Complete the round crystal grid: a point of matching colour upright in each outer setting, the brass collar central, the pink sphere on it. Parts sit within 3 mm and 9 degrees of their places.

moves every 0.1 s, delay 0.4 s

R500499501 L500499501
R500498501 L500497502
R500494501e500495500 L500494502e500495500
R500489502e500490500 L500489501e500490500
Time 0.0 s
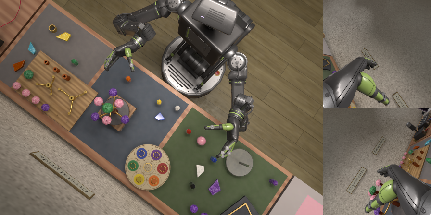C585 R453783317491489401400500509096t515488623i521606624m504606625r487607622l472604602e447845396 L551752237407484466464517592096t515512623i521394624m504394625r487393622l472396602e600837257

R500484502e500485501 L501484501e501486500
R500480501e500481500 L501479502e500481500
R500475501e500477499 L501475502e499476500
R501472502e500475497 L500472501e499473499
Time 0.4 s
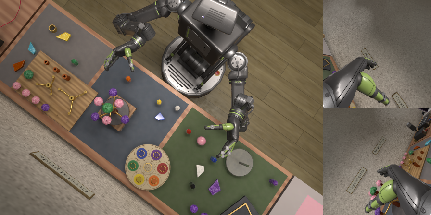C585 R453780317491489401400500509096t515488623i521606624m504606625r487607622l472604602e446843396 L551749237407484466464517592096t515512623i521394624m504394625r487393622l472396602e600835257

R501474502e500475498 L500473501e499475499
R500476501e499477499 L500475502e500476500
R500479501e500479501 L500479502e500480500
R500479502e500480501 L500479502e500481500
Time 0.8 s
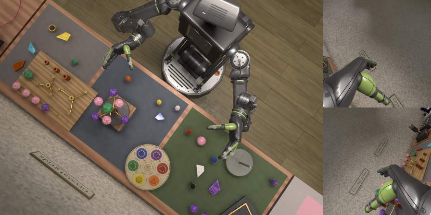C585 R453770317491489401400500509096t515488623i521606624m504606625r487607622l472604602e446833395 L551739237407484466464517592096t515512623i521394624m504394625r487393622l472396602e600824256

R500478502e500479500 L500478502e500479500
R500479502e500480500 L501478502e500480500
R501480502e500481500 L501480502e500481500
R501480502e500482500 L500481502e500482500
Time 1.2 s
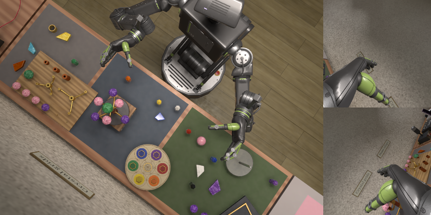C585 R453762317491489401400500509096t515488623i521606624m504606625r487607622l472604602e446826395 L551731237407484466464517592096t515512623i521394624m504394625r487393622l472396602e600817256

R500480501e500481500 L500480502e500482500
R500479501e500480500 L500478502e500480500
R500480502e500481501 L500479502e500481500
R501479502e500481500 L501479501e500481500
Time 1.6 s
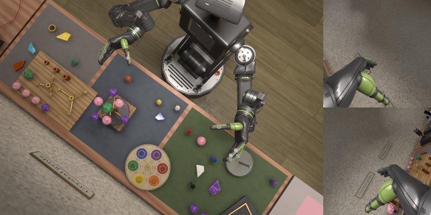C585 R453752317491489401400500509096t515488623i521606624m504606625r487607622l472604602e446815395 L551721237407484466464517592096t515512623i521394624m504394625r487393622l472396602e600806256

R500479502e500480500 L501479501e500481500
R500480502e500481501 L500480502e500482500
R500480502e500481500 L500480502e500481500
R501480501e500482500 L500480502e500481500
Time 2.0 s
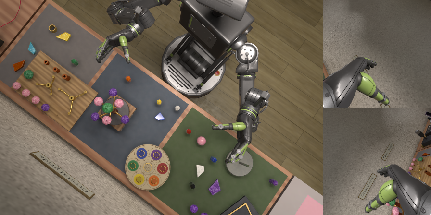C585 R453744317491489401400500509096t515488623i521606624m504606625r487607622l472604602e446807395 L551713237407484466464517592096t515512623i521394624m504394625r487393622l472396602e600798256

R501479501e500481500 L501479502e500480500
R500480502e500481501 L501479502e500481500
R500481502e500482501 L500480502e500482500
R500483502e501484502 L500482502e500484501
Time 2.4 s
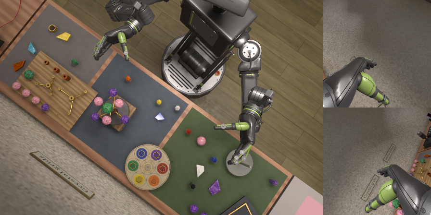C585 R453735317491489401400500509096t515488623i521606624m504606625r487607622l472604602e446798395 L551704237407484466464517592096t515512623i521394624m504394625r487393622l472396602e600789256

R500486502e501486504 L500486502e502488502
R500491502e501491503 L500491502e501493502
Re500497502
R501498501
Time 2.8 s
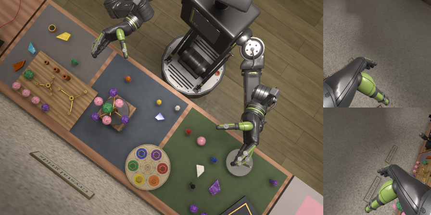C585 R453727317491489401400500509096t515488623i521606624m504606625r487607622l472604602e446790395 L551696237407484466464517592096t515512623i521394624m504394625r487393622l472396602e600781256

hold
hold
hold
hold
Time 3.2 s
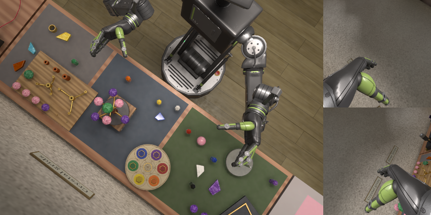C585 R453725317491489401400500510096t515488623i521606624m504606625r487607622l472604602e446788396 L551695237407484466464517592096t515512623i521394624m504394625r487393622l472396602e600780257

Li499500500m500508500r500503501
Li497500500m500530494r500525500l501510505
Li495500500m501552474r501555484l504540505
Li495500500m502550454r502558458l507562483
Lm502528458r502536448l506550456
Lr501511463l503522457
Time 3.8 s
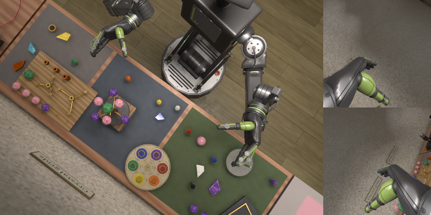C585 R453725317491489401400500509096t515488623i521606624m504606625r487607622l472604602e446788396 L551694237407484466464517592096t515512623i520394624m504407624r487402623l472398604e600779257

Ll500501478
Lr500499496l500500494
Lr501500499l501500498
Ll501500498
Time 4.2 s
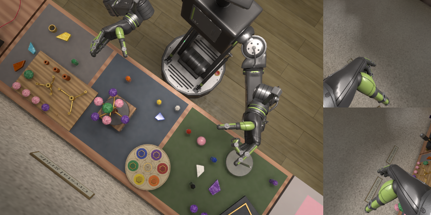C585 R453725317491489401400500509096t515488623i521606624m504606625r487607622l472604602e446788396 L551694238407484466464517592072t515512623i515395624m506456576r490460570l479462568e600779257

Rm500499500 Ll501500498
Ri498500500m500488501r500494501l500499500
Ri496500500m500457488r500467498l502482507 Ll500500499
Ri495500500m502443464r502439474l505451500
Rm502458455r502446453l507438474
Ri498500500m502482467r504472453l505458452 Ll500499499
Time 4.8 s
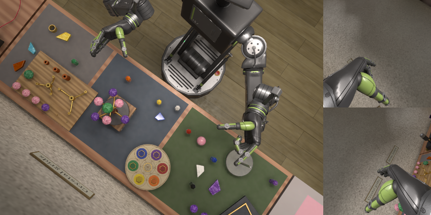C585 R453725317491489401400500509096t515488623i521606624m504606625r487607622l472604602e446788396 L551694237407484466464517592072t515512623i515395624m506456575r491460566l479462561e600779257

Rl503486463
Rm500498493l500502483
Rm500500496l500501496
Rr500500498l500501497
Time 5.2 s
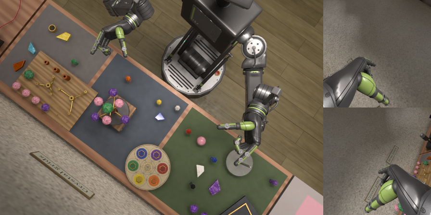C585 R453725317491489401400500509072t515488623i516604624m506546585r490542585l478542590e446788396 L551694237407484466464517592072t515512623i515395624m506456575r491460566l479462560e600779257

Rr500501496l501500498
Rr500501497
hold
hold
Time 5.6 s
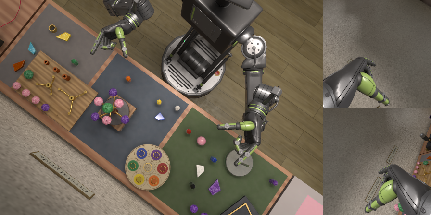C585 R453725317491489401400500509071t515488623i515606624m506543575r490539570l478539562e446788396 L551694237407484466464517592072t515512623i515395624m506456575r491460566l479461560e600779257

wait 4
R494508505503502499500t500509502i500492502 L497509505500501497500t500491502i500515502
R488519508506503497500t500512501i500489501 L493520508500503494500t500488502i500517502
R481530511509505495500t500513501i500487501 L489532512500505491500t500487501i500514501
R475537513511506494500t500511500i500488500e500510528 L486539514500506488500t500490500i500511500
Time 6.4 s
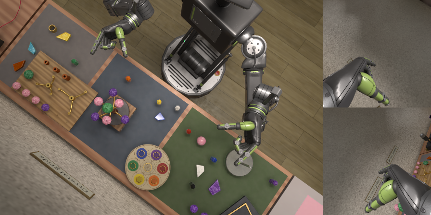C585 R453725317491489401400500509071t515488623i515606624m506544575r490540566l479539560e446788396 L551694237407484466464517592072t515512623i515395624m506456575r491460566l479461560e600779257

R473540514512507494500t500511500i500488500e501508531 L484543515500507486500t500491500i500510500
R473540514512507494500t500511500i500489500e502508529 L484544516500507486500t500490500i500503500
R473540513513507494500t500503500i500496500m500500499e503507526 L484545516500506487500t500491500i500503500
R473541513513507494500t501516498i501484498m500500497r500500498l500500498e503506524 L483546514501506487500t500499500i500506500m500500499
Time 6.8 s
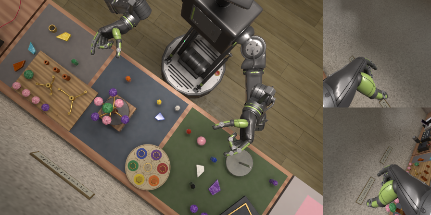C585 R445738321484502401401504516049t515503625i515590625m506544575r490540566l479539560e447792404 L546708242404496472472521594047t515497625i515414626m506456575r491460566l479461560e603788259

R473541513513507494500t500503500i500498500m501500500r500500499l500500499e504504521 L482545509501507486500t501488499i502520497m500500497r499499498l500500498
R473541513513507494500i500499500m500500501e504504519 L480545504500507486500t500498500i500500499m499500500r499500500l500501500
R472540512513508494500i499506501r500500501l500500501e503502516 L479545504500507486500t500498499i500498500m500500501l500500501
R473541512513508494500e502500514 L479546506501507486500t499503500i499490501r500500501
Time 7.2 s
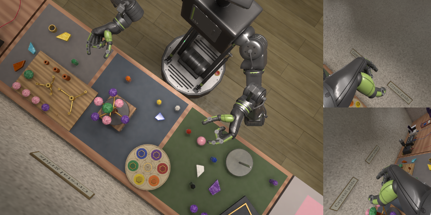C585 R433756326475522406404509528031t516514624i516577625m506544573r490540566l479539559e448795417 L539729248403515481486525596034t515488625i515421626m506456574r491460566l479461560e608798265

R473541512513507494500e503502511 L480545509500507486500
R473541512513507494500e503503508 L481544511500507487500
R473540513513507494500 L482544514500506487500
R473540512512507494500 L482544516500506487500
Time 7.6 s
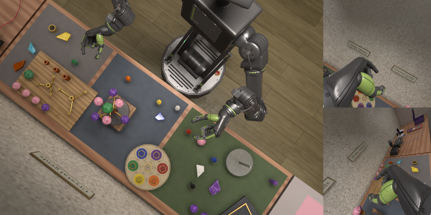C585 R422773331469540414408511538030t515515625i515578626m506544574r490540566l479539559e449796423 L531747250406533490499526597028t515484624i515425625m506456574r490460566l478461560e612805270

R473541512512507494500 L482544518500507487500
R473541511513507494500 L484544519501507487500
R472540511513508494500e499501492 L486544521501506487500
R472540511513508494500 L488544523500506487500
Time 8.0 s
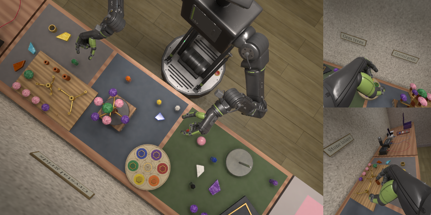C585 R408794338465560428415511551031t515514625i515578626m506544574r490540566l479539560e451797427 L521770256415553500515524596031t515485625i515421625m506456574r490460566l478461560e615811276

R472540511513507494500 L489543524500506487500
R473541511512507494500 L489543524500506487500e495506504
R473540511512507494500 L487544520500507487500
R475538510512506495500 L484545517501507486500
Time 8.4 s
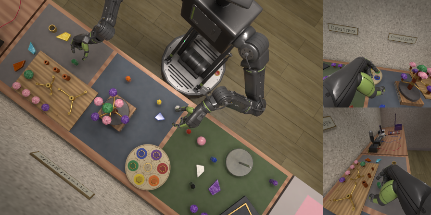C585 R396813343464576446422507562031t515514625i515578626m506544574r490540566l479539560e451798424 L515790265427568508529519594031t515485625i515421625m506456574r490460566l478461560e614815279

R480530508509505496500 L483545516501507486500
R486521506505503498500 L483545515500507487500
R494509504502502499500 L483544515500506487500
R499501502501501500500 L484542514500506488500
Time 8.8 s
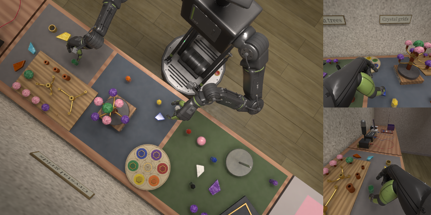C585 R384832348468587464428502570031t515514625i515578626m506544574r490540566l479539560e451800416 L510810274443581515541512591031t515485625i515421625m506456574r490460566l478461560e611818281

L487534511500505491500
L491523508500503495500
L496511504500501498500
hold
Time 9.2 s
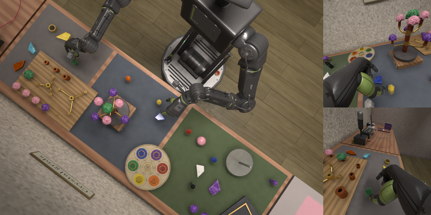C585 R380838350469590470431500572031t515514625i515578626m506544574r490540566l479539560e451801413 L502831280462590519551503586031t515485625i515421625m506456574r490460566l478461560e603822284

L502499500
hold
hold
hold
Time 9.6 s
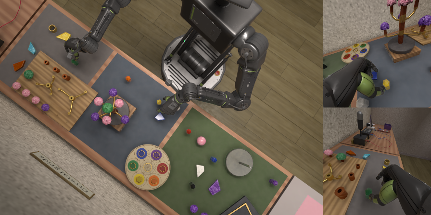C585 R380838350469590470431500572031t515514625i515578626m506544574r490540566l479539560e451801413 L500837282467592520553500585031t515485625i515421625m506456574r490460566l478461560e600823286

R502498500
R502497500 L502498500
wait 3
R502503500500499500500t500507500i500494500 L500506502500501500500t500493500i500505500
R503508499500498500500 L499514504
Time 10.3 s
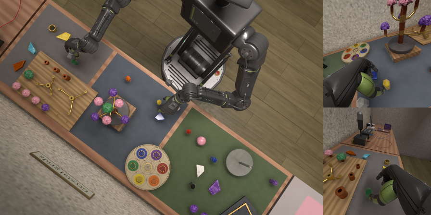C585 R380838350469590470431500572031t515514625i515578626m506544574r490540566l479539560e451801413 L500837282467592520553500585031t515485625i515421625m506456574r490460566l478461560e600823286

R502514497500498500500t500506500i500494500e501502499 L498521506500501500500t500493500i500505500
R500517495500498500500t500505500i500494500 L496523506500501500500t500495500i500505500
R498518494t500505500i500494500 L496520505500501500500t500496500i500505500e500503504
R497517494500499500500t500505500i500493500 L496515504t500495500i500505500
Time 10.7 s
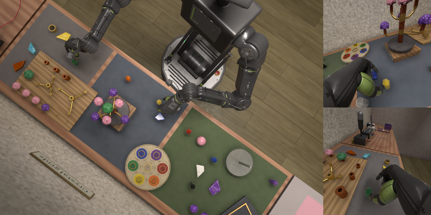C585 R380839350469590469430500572026t515518625i515575626m506544574r490540566l479539560e451801413 L500839283467592521554500584026t515482625i515424625m506456574r490460566l478461560e600823286

R497514495t500505500i500493500 L498509503t500495500i500505500
R498510496t499506500i500493500 L499504502t500495500i500505500
R499506497t499501500i500493500 Lt500495500i500505500
R500504499t500504498i501494498 L501500500t500499500i500501500
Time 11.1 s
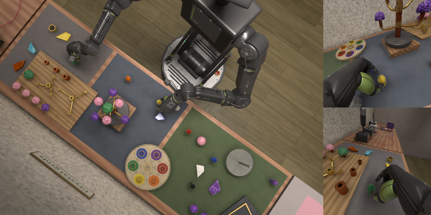C585 R379847348470590469428500570016t515524625i515568626m506544574r490540566l479539560e452802412 L498848285468592521555500584017t515475625i515430625m506456574r490460566l478461560e601826289

R500503500t500510497i501490496m500500497r500500498l500500498 Lt500494498i500506498m500500499r500500499l500500499
Rt501517495i502487495r500500497l501500497 Lt501489496i502511496m500500497r500500497l501500497
Rm500500497r500500497 Lt501485496i502514496
Ri502487496m500500497r500500497l501501497 Lt501486496m500500497r500500497l501499497
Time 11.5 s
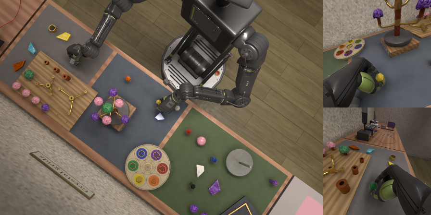C585 R378850346470590468428500570012t516526625i515562626m506544574r490540566l479539560e453804408 L497850285468592521555500584011t515471625i515434626m507456574r490460566l478461560e601826290

R502500500t500515496m500500497r500500497 Lm500500497r500500497
R503493499m500500497r500500497l500500498 Lm500500497l500500498
R504483495500499500500m500500497r500500497l500500498 L501498500m500500497r500500497l500500498
R508472485500494501500 L502489497
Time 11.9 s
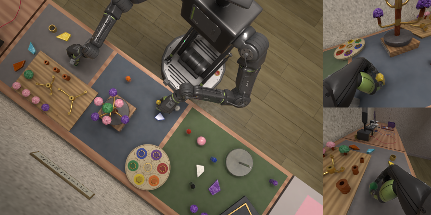C585 R378851346470590468428500570010t516527624i515562625m506544571r490540563l479540556e453804408 L497850285468592521555500584009t515470624i515435625m507456571r490460563l479460557e601826290

R513467475500490501500t502516496m500500497r500501497l500501498 L503477492m500500497r500499497l500499498
R517466468500487500500 L506467480500499500500
R518467464500486500500m500500497l500501498e495489487 L508462468500497500500m500500497r500499498l500499498
R519469463500486500500e495488485 L510460460500496500500
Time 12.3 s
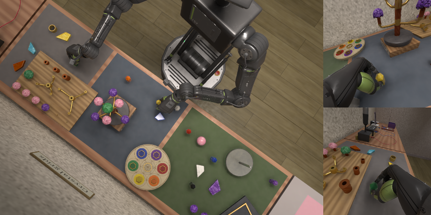C585 R379845343471590467426500567010t515527624i515562625m506544567r490540559l479540553e452802408 L497849285468592521555500584009t515470624i515435625m507456567r490460560l479460554e601826289

R518469464500486500500t502515496m500501498r500501499 L510461458500497500500
R518470465500486500500 L511465456500497500500m500499499r500499499l500499499
R517471467500487501500 L512468455500496500500
R513477474500490501500r499502499 L512475453500496500500
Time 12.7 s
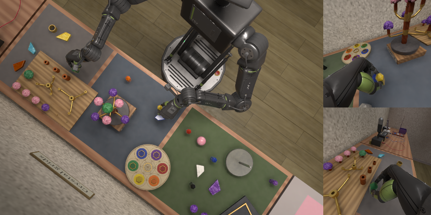C585 R385833330477590463415500553010t515528624i515562626m506544564r490541557l478541552e451800405 L499836275467592520552500585009t515470624i515435625m507456564r490459557l478459552e600822284

R509484482499494500500 L512482452500497500500r499499499
R505491492 L510490460499498501500
L508496471499498501500
L505499486
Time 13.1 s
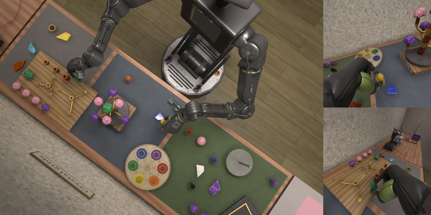C585 R393821313484590459406499534011t515528624i515562626m506545563r490542556l478542551e449794396 L504821253466592519547499588009t515470624i515435625m507455563r490458556l478458551e601811273

L502498496
hold
hold
hold
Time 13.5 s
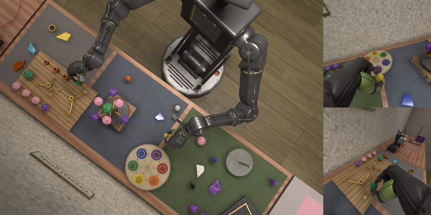C585 R394819311486590459405500532011t515528624i515562626m506545563r490543556l478542551e449794394 L508819239465592518545500589009t515470624i515435625m507455563r489457556l478458551e603808271

hold
L500498502
R501499502 L500499503
hold
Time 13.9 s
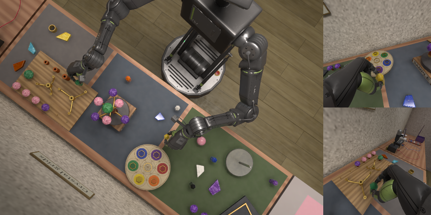C585 R394819311486590458405500532011t515528624i515562626m506545563r490543556l478542551e449794394 L507819239465592517545500589009t515470624i515435625m507455563r489457556l478458551e603808271

hold
hold
B502503497
B509512486
B519523472
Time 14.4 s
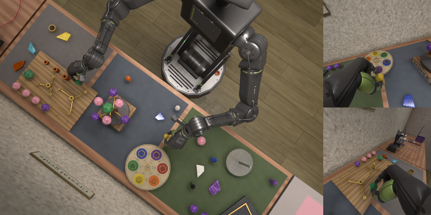C585 R394819311486590458405500532011t515528624i515562626m506545563r490543556l478542551e449794395 L507819240465592517545500589009t515470624i515435625m507455563r489457556l478458551e603808271

B528534459
B534541452
B537544448
B536543448
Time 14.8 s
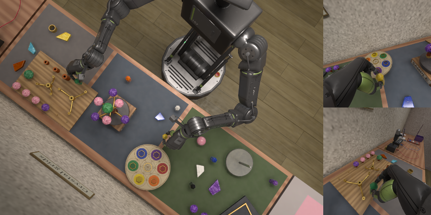C585 R392819314484590459407500536011t515528624i515562626m506545563r490543556l478542551e451794393 L502818238466592518549501587010t515470624i515435625m507455563r489457556l478458551e599808263

R500498505500500500500 B532538453
B525530464
L501495506 B516519477
Le499497498
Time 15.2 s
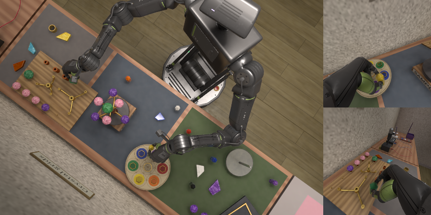C585 R385819314478590462413500550011t515528624i515562626m506545563r490543556l478542551e455794386 L482820222469592524561500579009t515470624i515435625m507455563r489457556l478458551e582808236

hold
hold
hold
hold
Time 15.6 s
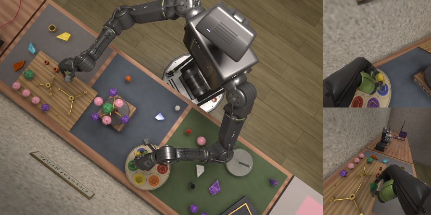C585 R382819317475590464417500556011t515528624i515562626m506545563r490543556l478542551e457794384 L471819218471592526567500574009t515470624i515435625m507455563r489457556l478458551e572808223

hold
hold
hold
L502497502500500500500
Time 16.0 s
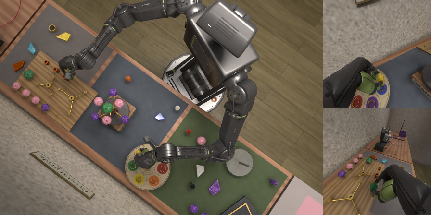C585 R382819318475590464417500556011t515528624i515562626m506545563r490543556l478542551e457794383 L472819219471592525567500574009t515470624i515435625m507455563r489457556l478458551e573808223

hold
L501499499
L500505490500499500500
L500511479500498501500
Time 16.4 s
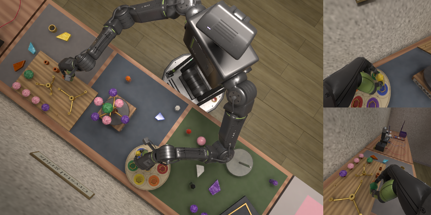C585 R382819317475590464417500556011t515528624i515562626m506545563r490543556l478542551e457794383 L472819218471592526567500574009t515470624i515435625m507455563r489457556l478458551e573808223

L500516468500497501500
L499520461500496501500
L499523457500495501500
L499523457499495501500
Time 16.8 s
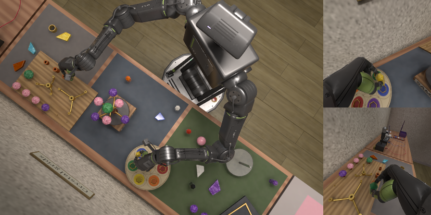C585 R382819318475590464417500556011t515528624i515562626m506545563r490543556l478542551e457794383 L472821216471592526566500575009t515470624i515435625m507455563r489457556l478458551e573808223

L499522458499496501500
L498520461500496501500
L499515469500497501500
L499510480499498501500
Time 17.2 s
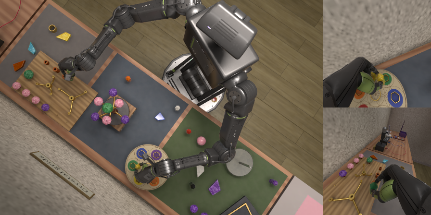C585 R382819318475590464417500556011t515528624i515562626m506545563r490543556l478542551e457794383 L470831196468592524561501579009t515470624i515435625m507455563r489457556l478458551e574808223

L500503491
hold
hold
hold
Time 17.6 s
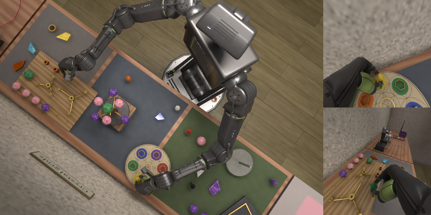C585 R382819317475590464417500556011t515528624i515562626m506545563r490543556l478542551e457794383 L470839182466591523557501582009t515470624i515435625m507455563r489457556l478458551e570807223

L501499499500499500500
L502499498500499501500
hold
L502499500
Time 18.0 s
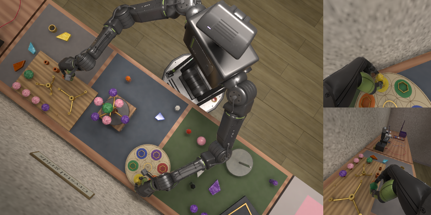C585 R382819318475590464417500556011t515528624i515562626m506545563r490543556l478542551e457794383 L470839181465591522557502582009t515470624i515435625m507455563r489457556l478458551e570807223

L501501500
L501504501
L500505502
L500506501
